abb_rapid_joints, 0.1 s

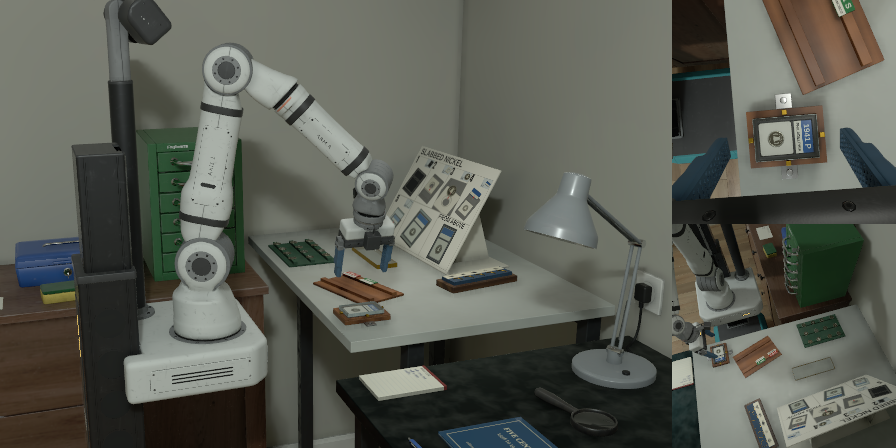R joints 20 4 130 22 54 -123, 397 -49 113, 1 31 -95, 100 -1 0, 98. Torso joints 406. Base. Camera -278 -1703 681, 34 91 -25, 94 -35 0
MoveAbsJ [19.6,3.5,130.2,21.6,54.3,-122.7], vmax, fine, tool0;
g_MoveTo 97.9;
Set_torso [405.9];
Set_base [0.0,0.0,0.0];

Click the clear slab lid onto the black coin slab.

Stop;
